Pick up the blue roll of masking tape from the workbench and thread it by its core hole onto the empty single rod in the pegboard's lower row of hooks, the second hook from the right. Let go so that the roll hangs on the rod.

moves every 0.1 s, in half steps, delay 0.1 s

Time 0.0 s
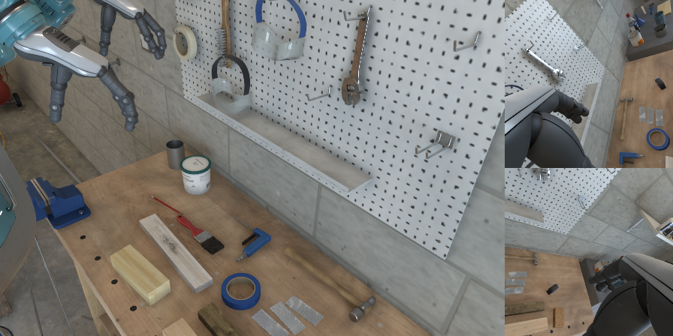C535 R440575388500600500600500492096t515488623i521606624m504606625e407517318 L436575462500600500400500508096t515512623i521394624m504394625e376567513

hold
E490493
E465477
E436459
E418447
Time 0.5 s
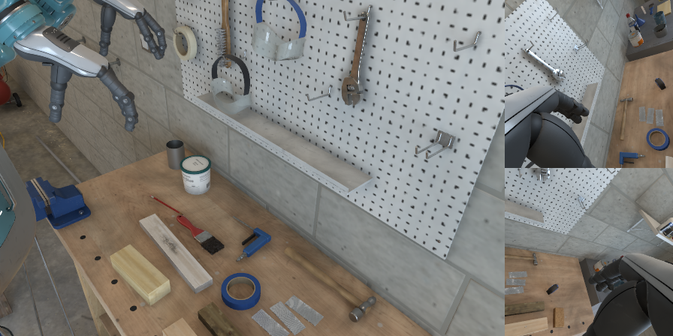C535 R440575388500600500600500492096t515488623i521606624m504606625e407517318 L436575462500600500400500508096t515512623i521394624m504394625e376567513

E420448
E444463
hold
hold
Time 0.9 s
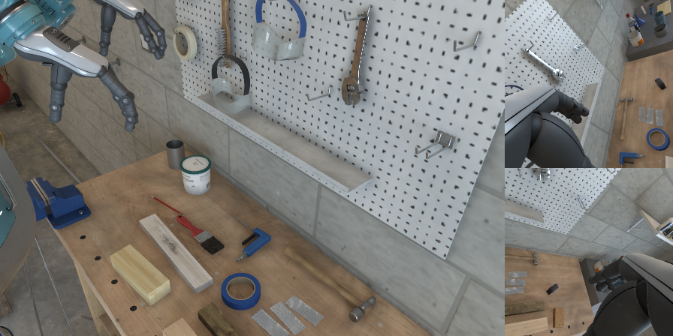C535 R440575388500600500600500492096t515488623i521606624m504606625e407517318 L437575462500600500400500508096t515512623i521394624m504394625e376567513

hold
hold
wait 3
R500508500e510516498 L500508500e500508500
R500522500e520542496 L500522500e502522501
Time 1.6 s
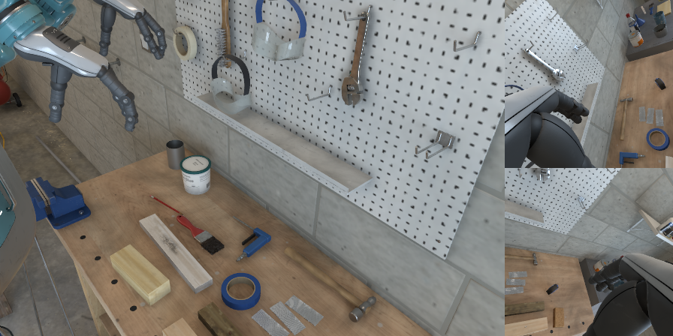C535 R440575388500600500600500492096t515488623i521606624m504606625e407517318 L437575462500600500400500508096t515512623i521394624m504394625e376567513

R500538500e524562496 L500538500e504540500
R502548501e523570497 L502548501e512560499
R502556501e523572497 L502556501e521576497
R500552500e518566499 L500550500e514562498
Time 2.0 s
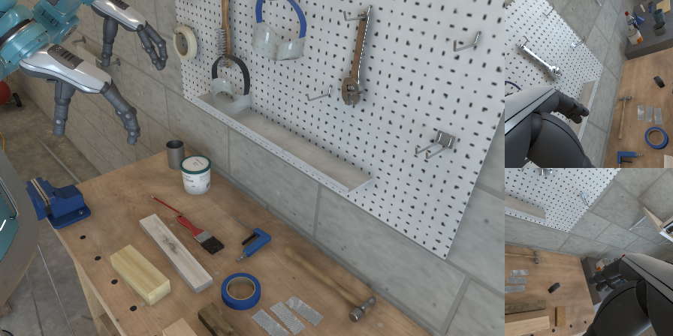C535 R440584388500600500600500492096t515488623i521606624m504606625e412532317 L437584462500600500400500508096t515512623i521394624m504394625e379580513

R500546500e513560500 L498546499e505552498
R498542499e513558500 L497542501e502544501
R498534499e511554501 L499534502e493528501
R500518500e506540501 L500518500e483502503
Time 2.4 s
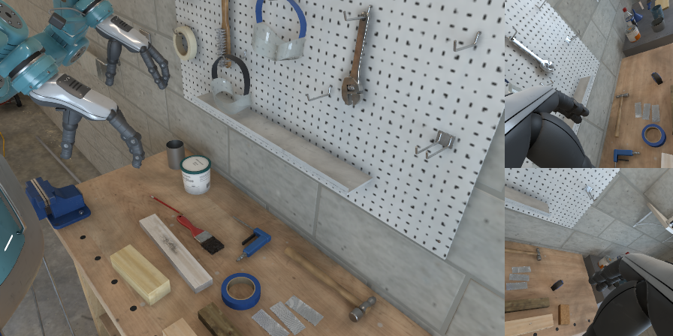C535 R440593388500600500600500492096t515488623i521606624m504606625e415542317 L436593462500600500400500508096t515512623i521394624m504394625e380588512

Re504520500 L500506500e488492503
hold
hold
hold
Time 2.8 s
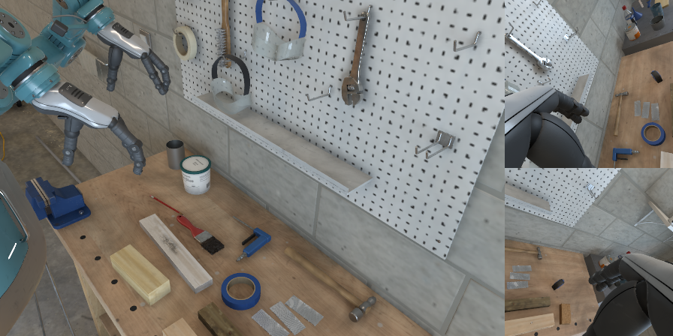C535 R440595388500600500600500492096t515488623i521606624m504606625e416547317 L436595462500600500400500508096t515512623i521394624m504394625e377588513

hold
L509520495t500497501i500503501m500504500
L517542492t500491501i500509501m500509500
L526562488500498500500t500489501i500511501m500512500
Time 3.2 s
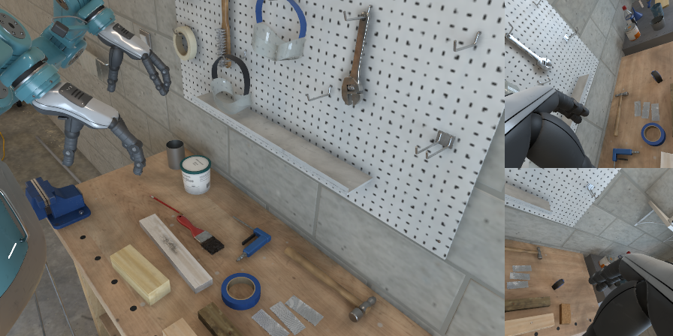C535 R440595388500600500600500492096t515488623i521606624m504606625e416547317 L437597461500600500400500508096t515512623i521395624m504394625e378590513

L533574486t500489500i500512500m500512500e519556491
L538586484500498500500t500489500i500511500m500512500e504550495
L539596483500496500500t500488500i500511500m500512500e501544494
L539600483t500487500i500512500m500512500e502546492
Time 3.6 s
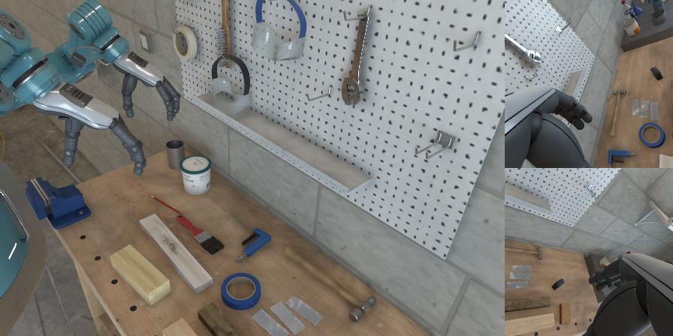C535 R440595388500600500600500492096t515488623i521606624m504606625e416547317 L445614458500600500400500507070t515497624i521411626m504411625e383604511

L541600482t500488500i500511500m500512500e505550489
L543600483501496498500t500489500i500512500m500512500e514560480
L543600483t500490500i500505500m500505500e514572474
L541602482500496500500t500498500i500506500m500505500e512574470
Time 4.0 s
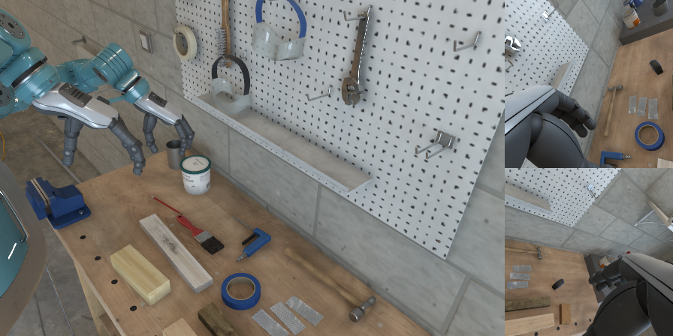C535 R440595388500600500600500492096t515488623i521606624m504606625e416547317 L453636455500600500400500504042t515483624i521425626m504425625e385616507

L539602483t500498500m500503500e508566468
L539600483501496498500t500499500m500502500
L539602483t501487498i500509498m500504499
L538602484498496499500t500499500i500501500m500501500
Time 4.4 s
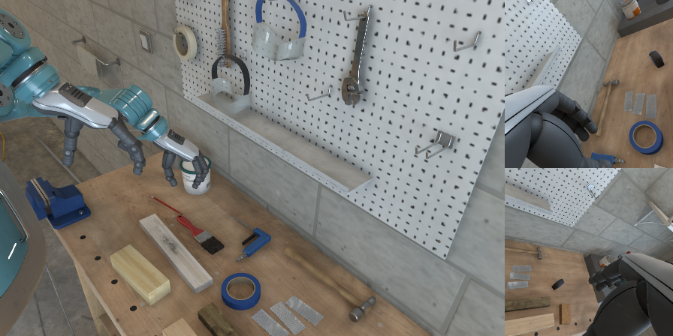C535 R440595388500600500600500492096t515488623i521606624m504606625e416547317 L461655451500600500400500502036t515480624i521429626m504429625e386627502

L538602484t499500500i500499500
L537602486501496498500t499504501
L537604486501496498500
L535604485501496498500i500499500
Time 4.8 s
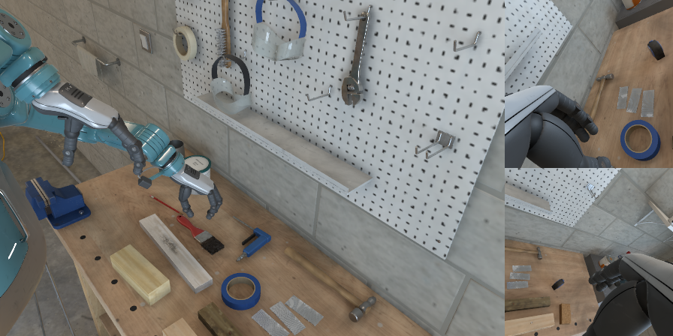C535 R440595388500600500600500492096t515488623i521606624m504606625e416547317 L469676448500600500400500500032t515477624i521430625m504430625e387638493

L534604487501496498500
L532604488500496500500
L530604487498496499500
L527604488499494497500
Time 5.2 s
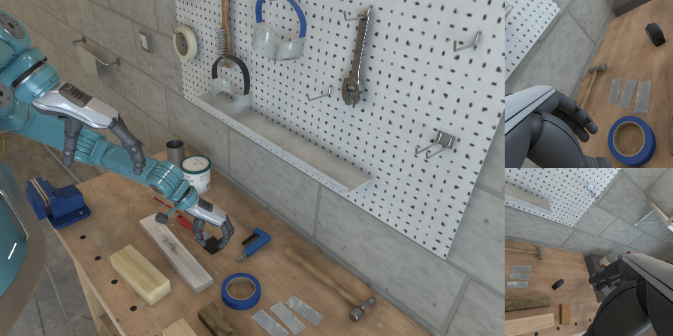C535 R440595388500600500600500492096t515488623i521606624m504606625e416547317 L475699445499600500400499497033t515477625i521429625m504430625e389647483

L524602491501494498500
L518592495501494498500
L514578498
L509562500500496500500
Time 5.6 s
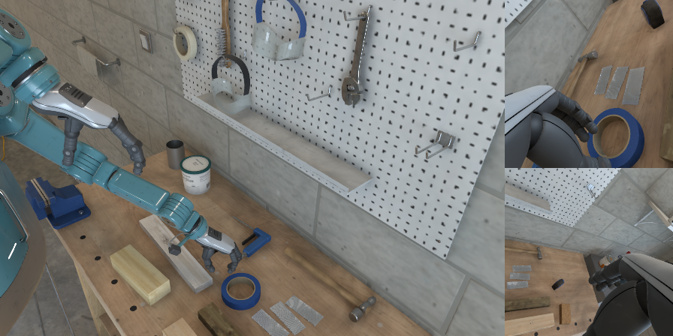C535 R440595388500600500600500492096t515488623i521606624m504606625e416547317 L480722443500600500400500493033t515477625i521429625m504430625e392654469

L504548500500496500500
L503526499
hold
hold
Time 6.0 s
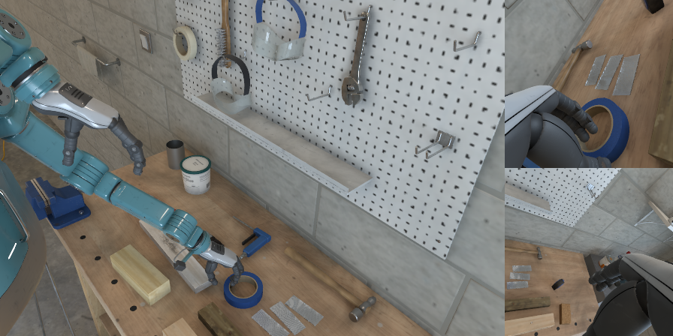C535 R440595388500600500600500492096t515488623i521606624m504606625e416547317 L481730442500600500400500491033t515477625i521429625m504430625e394656465

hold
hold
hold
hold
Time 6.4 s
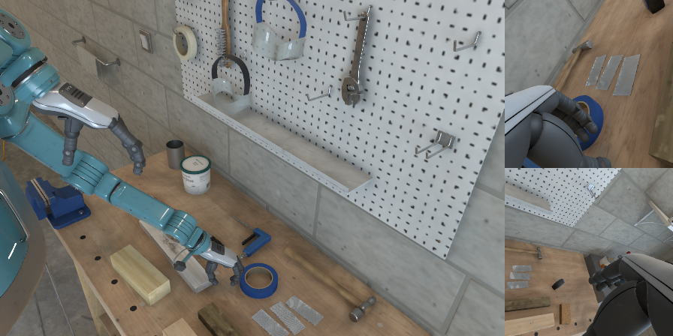C535 R440595388500600500600500492096t515488623i521606624m504606625e416547317 L481730442500600500400500491033t515477625i521429625m504430625e394656465

L513500510
L528500522
L539498531
L543496535
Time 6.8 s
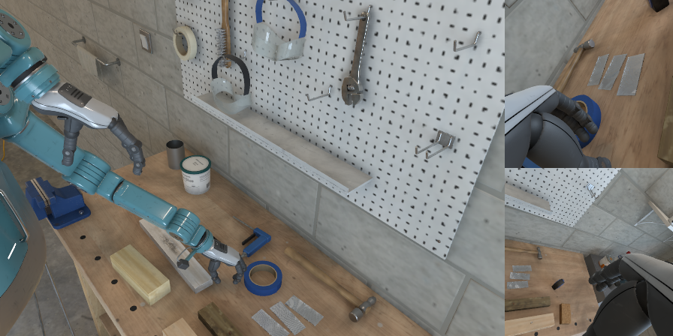C535 R440595388500600500600500492096t515488623i521606624m504606625e416547317 L484730445500600500400500491033t515477625i521429625m504430625e396655465

L545496536
L544496534
L538498528
L528498522
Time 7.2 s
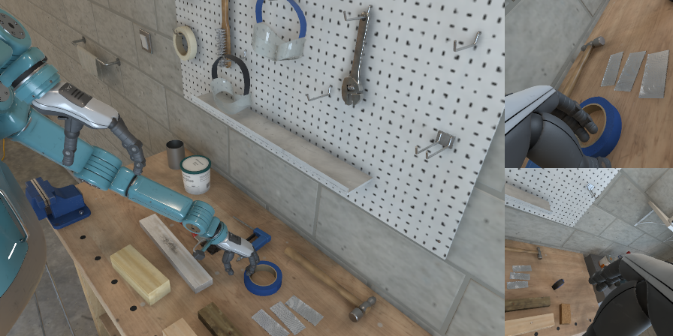C535 R440595388500600500600500492096t515488623i521606624m504606625e416547317 L494730453500600500400500491033t515477625i521429625m504430625e407649462

L515498511
L505498504
hold
hold
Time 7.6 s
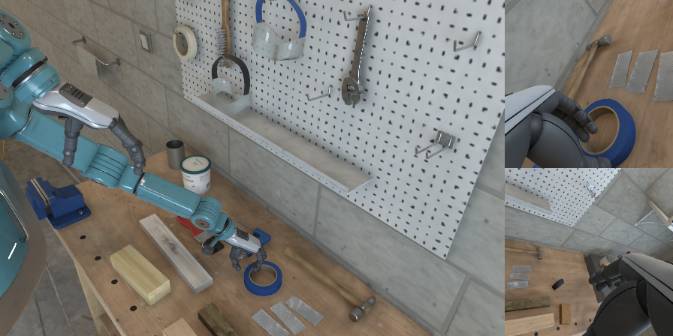C535 R440595388500600500600500492096t515488623i521606624m504606625e416547317 L497729455500600500400500491033t515477625i521429625m504430625e409648462

R500506500 L500506500
R500518500e506528501 L500520500e497524492
R500534500e511550501 L500536500e494546489
R500546500e511558501 L498548499e493556486
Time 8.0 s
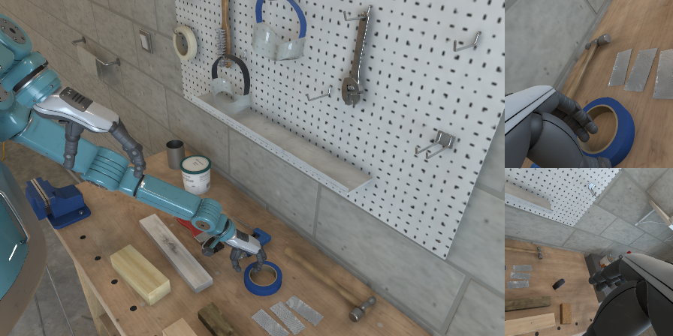C535 R440598388500600500600500492096t515488623i521606624m504606625e416549317 L497732455500600500400500491033t515477625i521429625m504430625e409649461

R502544501e508552502 L502544501e496552485
R500536500e506546501 L500536500e493552490
R498520499e504530502 L500520500e492536494
Le496514494
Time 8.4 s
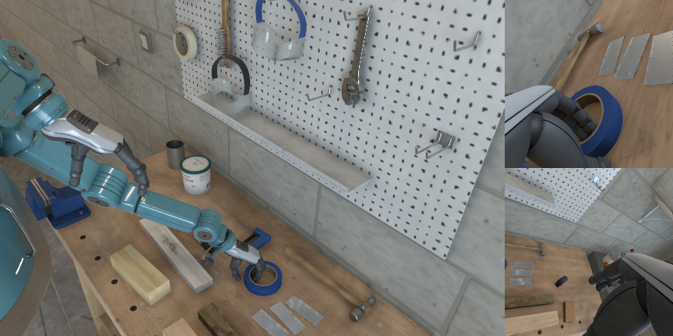C535 R440606388500600500600500492096t515488623i521606624m504606625e418560317 L497741455500600500400500491033t515477625i521429625m504430625e408661458

hold
R500500500
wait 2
L502500501t500496500i500503500m500503500
L504498502t501493499m500502500
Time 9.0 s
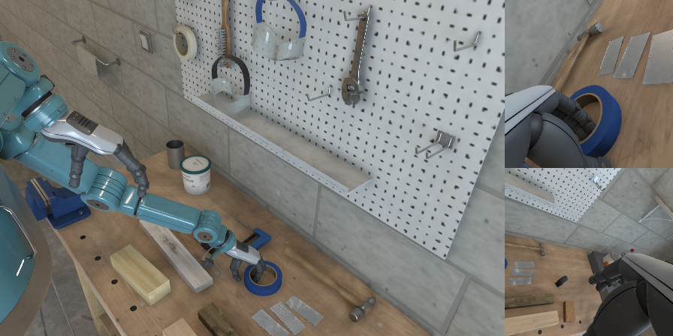C535 R440606388500600500600500492096t515488623i521606624m504606625e418562317 L497741455500600500400500491033t515477625i521429625m504430625e407662457

Lt500497500i500502500m500502500
Lt500495500i500505500m500505500
Lt500496500i500505500
Li500505500m500505500
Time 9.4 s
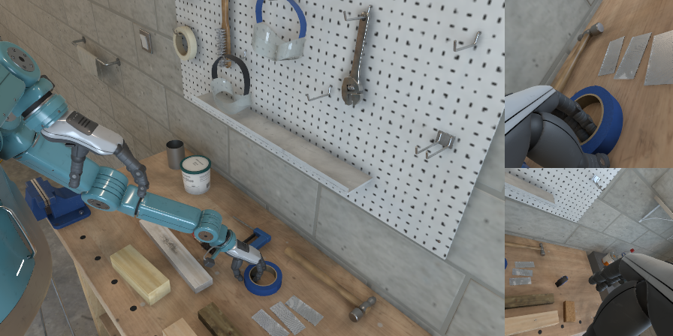C535 R440606388500600500600500492096t515488623i521606624m504606625e418562317 L497741455500600500400500491025t515473624i521432625m504433625e408662457

Lt500496500i500505500m500505500
Lt500496500i500505500m500505500
Lt500501500i500505500m500503500
Li500506500m500500499
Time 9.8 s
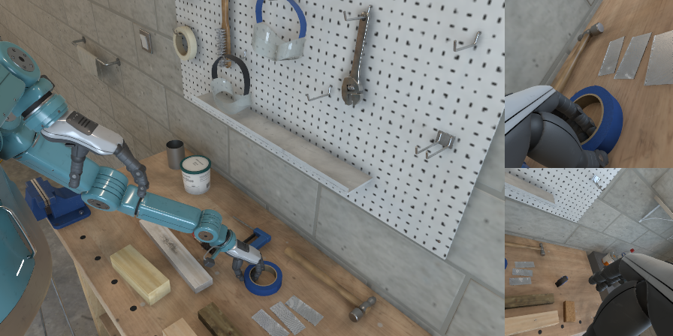C535 R440606388500600500600500492096t515488623i521606624m504606625e418562317 L498741455500600500400500491015t515469625i521439626m504438626e408662457

Lt500490497i500505498m500503498
Lt502478493i499510496m500507497
Lt502475492i499510495
Lt502479493
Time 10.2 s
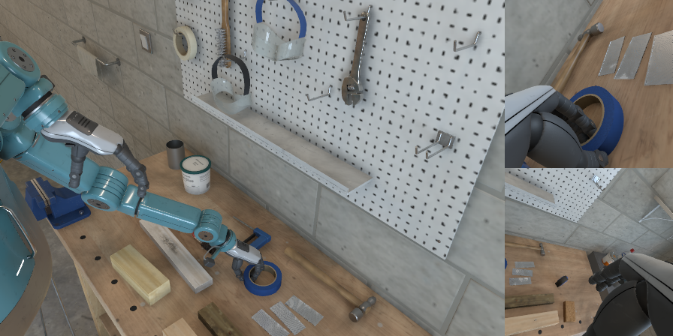C535 R440606388500600500600500492096t515488623i521606624m504606625e418562317 L497741455500600500400500491012t515467624i521441625m504439625e408662457

Li500512495m500507497
Lm500508497
hold
hold
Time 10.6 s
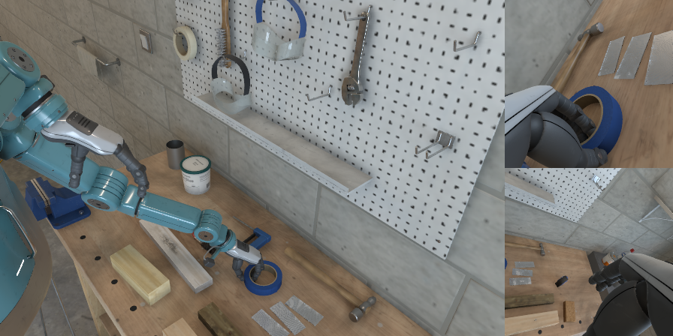C535 R440606388500600500600500492096t515488623i521606624m504606625e418562317 L497741455500600500400500491011t516467624i521441625m504439625e408662457

L500482500
L500464500
L500446500503500497500
L500434500508500493500
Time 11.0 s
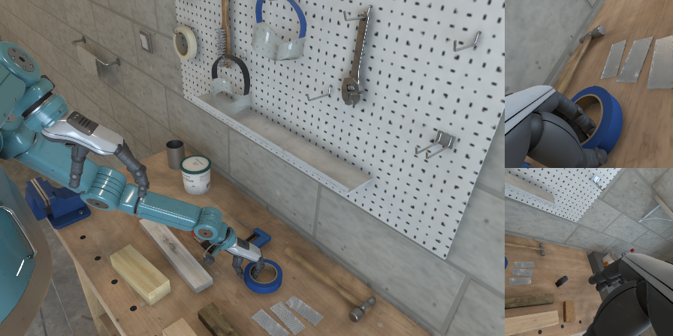C535 R440606388500600500600500492096t515488623i521606624m504606625e418562317 L498737455500600500400500491011t516467624i521441625m504439625e406663459

R500500500 L500420500514500484500t502477491i499514495m501509496
L500412500520502476500t502475490i499515494m501510496
L500404500523502473500t502473488i499517493m501511495
L500400500523502473500t502473489
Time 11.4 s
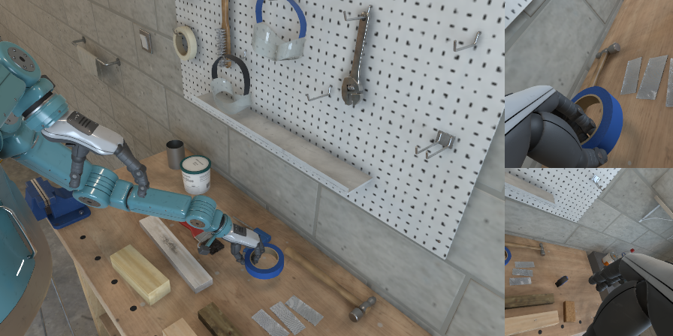C535 R440606388500600500600500492096t515488623i521606624m504606625e418562317 L498721455511599510401511492011t516466624i522441625m504439625e398666464

L502396501523502473500
L504396502523504473500t502474489
L505396503523504473500
L505398503523502473500
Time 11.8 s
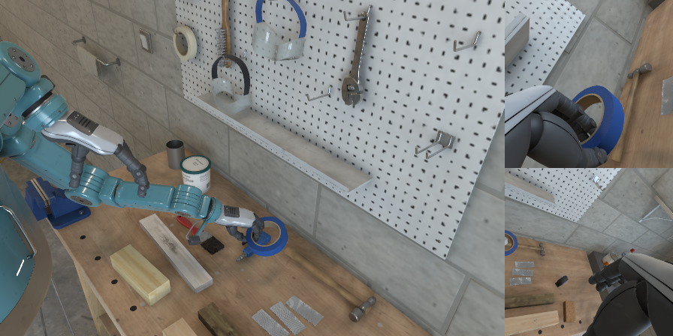C535 R440606388500600500600500492096t515488623i521606624m504606625e418562317 L499699456530592526405531498011t516466624i523441625m505439625e393667467

L505398504523502473500
L506398505523502473500
L506398505523502473500e507490514
L508398506523502473500e510488516
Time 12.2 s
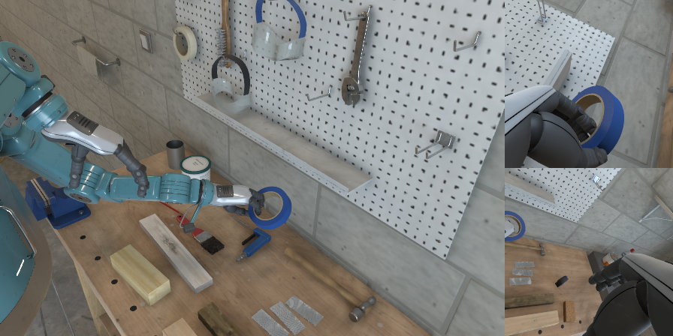C535 R440606388500600500600500492096t515488623i521606624m504606625e418562317 L501677458547579540413549506011t516466624i523441625m505439625e392666469

L509398509523502473500e513486515
L509400509525502474500e514486513
L511404509526502472500e514486513
L513408510524502471500e514486513
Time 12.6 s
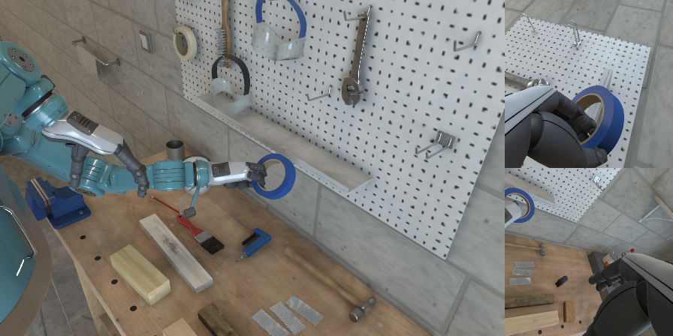C535 R440606388500600500600500492096t515488623i521606624m504606625e418562317 L503654460561560551424562517011t516466624i523441625m505439625e394663473

L515414511524502471500e514486513
L517418515524502471500
L519428515523502473500
L520432518523502473500
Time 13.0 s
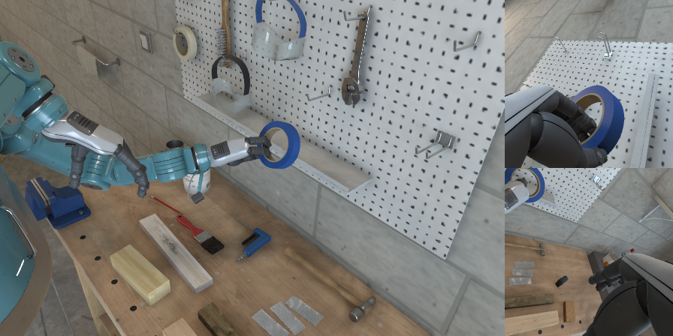C535 R440606388500600500600500492096t515488623i521606624m504606625e418562317 L507635463572537559438572530011t516466624i523441625m505439625e397660475

L523444522524502471500
L525454522523502473500t503474489m500512494
L524468520522502477500
L520480518518502480500
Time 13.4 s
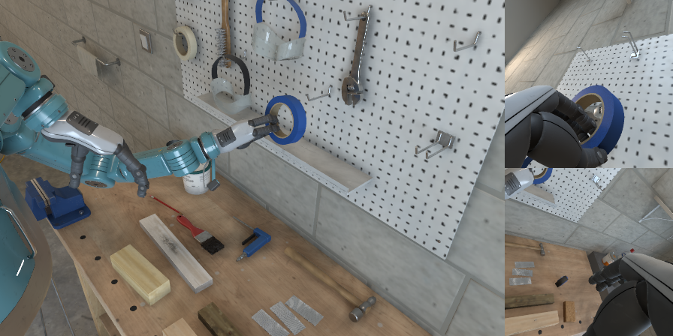C535 R440606388500600500600500492096t515488623i521606624m504606625e418562317 L512622467577511562453577544011t516466624i523441625m505439625e400659475

L521492516513502486500e510498492
L521494516508500493500
L513496510
L502498505501500498500
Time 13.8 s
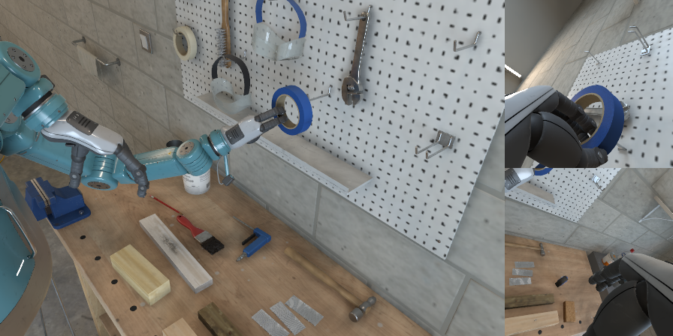C535 R440606388500600500600500492096t515488623i521606624m504606625e418562317 L516618471578497562462576552011t516467624i523442625m505439625e402659473

hold
hold
L500500500
L506500505500498500500
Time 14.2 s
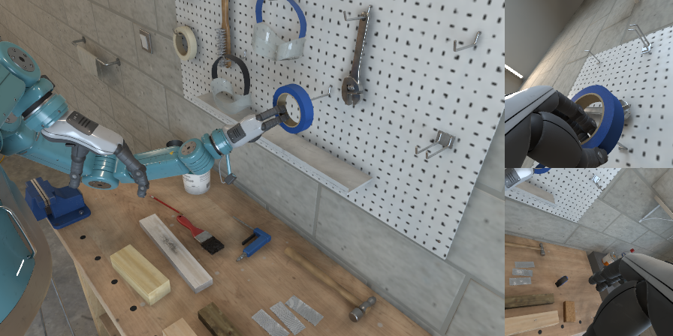C535 R440606388500600500600500492096t515488623i521606624m504606625e418562317 L517618471578496562462576553011t516467624i523442625m505439625e402658473

L517498516498496499500
L528498526498494499500
L535500529501494498500
L537502530
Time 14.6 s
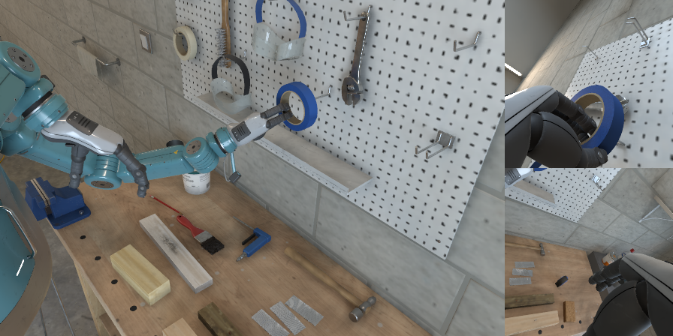C535 R440606388500600500600500492096t515488623i521606624m504606625e418562317 L520618475577496564461577551011t516467624i523442625m505439625e405657472

L536502532500498500500
L533504533t504473489
L534506531
L531514528
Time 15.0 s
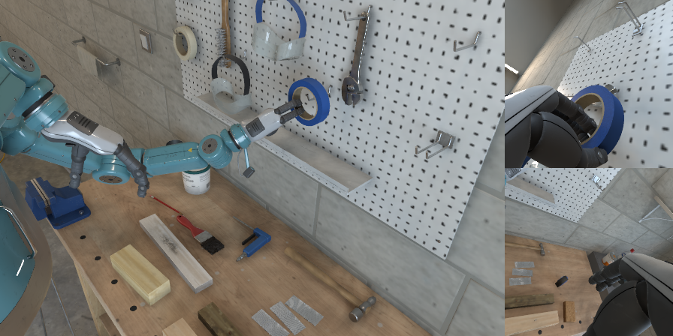C535 R440606388500600500600500492096t515488623i521606624m504606625e418562317 L527618481575495565461577551011t516467624i523442625m505439625e410653473

L526528521
L514534513
L506530507
L502522501
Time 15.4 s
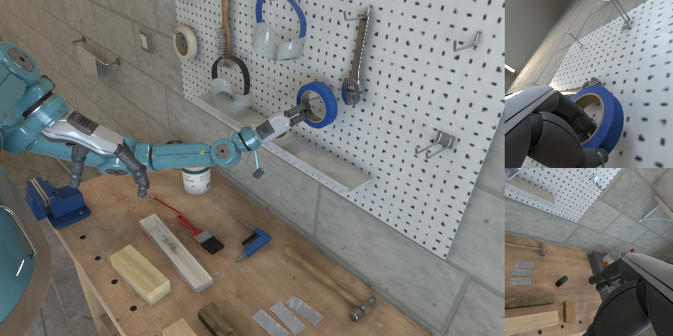C535 R440606388500600500600500492096t515488623i521606624m504606625e418562317 L533624486575495565461576551011t517467624i523442625m505440625e414648474

L501512498
hold
hold
hold
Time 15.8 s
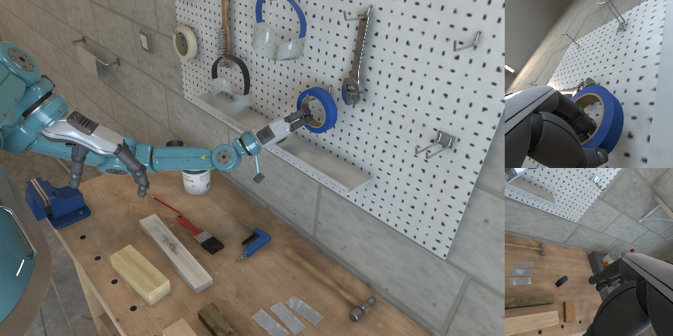C535 R440606388500600500600500492096t515488623i521606624m504606625e418562317 L533626486575495565460576551011t517467624i523442625m505440625e414648474

Lt501486496i498509497m500506498
Lt499500500i500501500m500501500
Lt500501500i500499500m500499500
Lt500501500i501498500m500498500
Lt501501500i500497500m500497500
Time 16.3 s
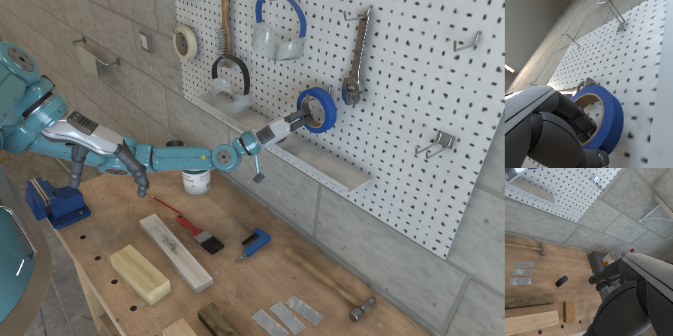C535 R440606388500600500600500492096t515488623i521606624m504606625e418562317 L533626486575495565461577551015t516470625i523441625m505439625e414648474

Lt500502500i500497500m500497500
Lt500507499i500492500m500493500
Lt499506499i499492500
Lt499504500i499494500m499496500
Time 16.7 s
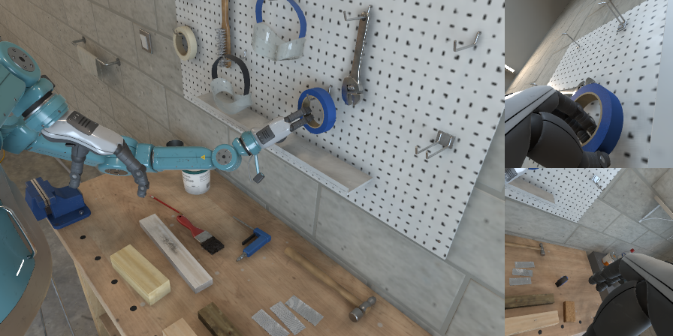C535 R440606388500600500600500492096t515488623i521606624m504606625e418562317 L533626486575495565461577551024t516473624i523435625m505433625e414648474

hold
L493500497t499503500i499496500m499497500
L484502488
L472504474
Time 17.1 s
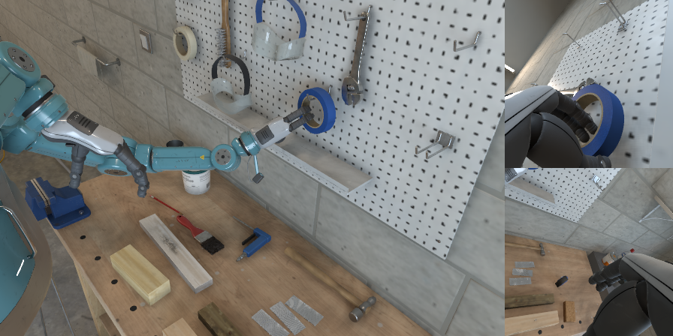C535 R440606388500600500600500492096t515488623i521606624m504606625e418562317 L532626486575496566460577551032t516477624i521429625m504430625e414648474

L459502464
L447504453t500505500i500496500m500495500
L435508446t500506500i500494500m500494500
L430510441t500506500m500494500
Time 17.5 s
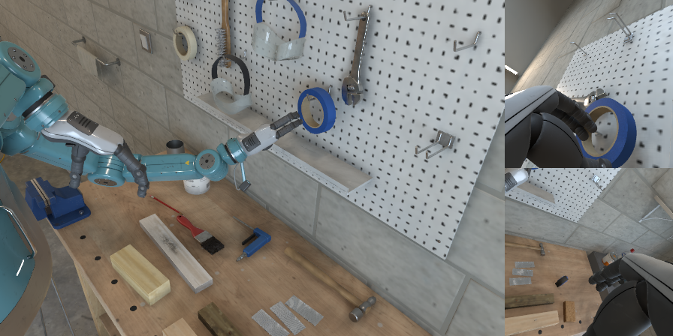C535 R440606388500600500600500492096t515488623i521606624m504606625e418562317 L523627477576496565460576551039t515480624i521426625m504426625e407656473

L431510444m500497500
L441508451
L452508460
L470506475
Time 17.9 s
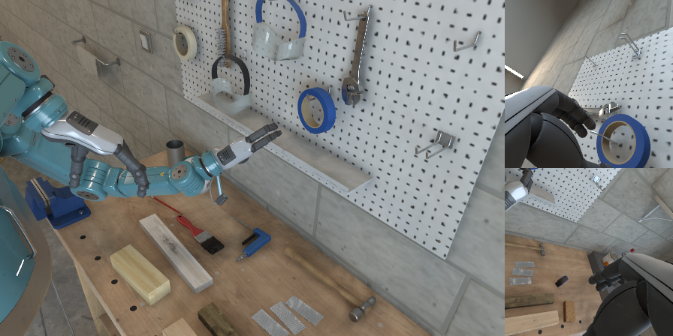C535 R440606388500600500600500492096t515488623i521606624m504606625e418562317 L508630465576496565460576551048t515485624i521422625m504422625e394666469

L487504490
hold
L500500500
hold
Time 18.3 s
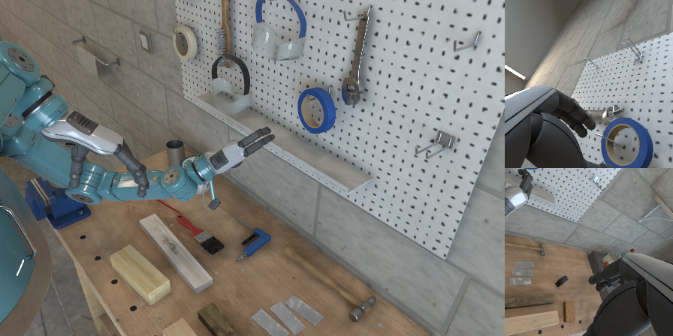C535 R440606388500600500600500492096t515488623i521606624m504606625e418562317 L506630464575496565460577551048t515485624i521422625m504422625e393666468

hold
hold
hold
hold
